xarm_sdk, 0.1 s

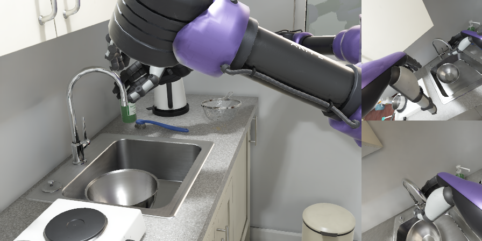R 886 -207 260, 49 70 -52, 82 -57 1, 63, tips 27 41 216, 37 128 219, 7 133 219, -22 130 213, -48 134 191. L 662 47 441, 0 0 -100, -100 0 0, 168, tips 26 19 216, 37 -182 218, 7 -183 219, -22 -184 213, -49 -181 180. Camera 261 1060 695, 30 -88 -37, -95 -30 -6
right.set_servo_cartesian([886.3, -206.8, 259.5, 179.1, -58.3, 55.9])
right.set_gripper_position(320)
right.move_thumb(26.9, 41.2, 216.1)
right.move_index(36.6, 128.1, 218.8)
right.move_middle(7.1, 133.2, 219.0)
right.move_ring(-21.7, 130.0, 212.9)
right.move_little(-47.8, 133.6, 190.9)
left.set_servo_cartesian([662.4, 46.8, 440.5, 180.0, 0.2, -89.9])
left.set_gripper_position(850)
left.move_thumb(26.4, 18.6, 216.2)
left.move_index(36.8, -182.4, 218.3)
left.move_middle(7.0, -183.0, 219.2)
left.move_ring(-21.9, -184.0, 212.7)
left.move_little(-49.0, -180.8, 180.0)

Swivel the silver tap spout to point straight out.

right.set_servo_cartesian([875.0, -167.5, 258.1, 179.9, -57.9, 52.2])
right.set_gripper_position(233)
right.move_thumb(27.9, 51.2, 214.1)
right.move_index(36.6, 122.1, 217.8)
right.move_middle(7.1, 129.3, 218.0)
right.move_ring(-21.7, 129.9, 212.9)
right.move_little(-47.8, 133.3, 190.9)
left.set_servo_cartesian([662.5, 47.0, 440.4, 180.1, 0.1, -89.9])
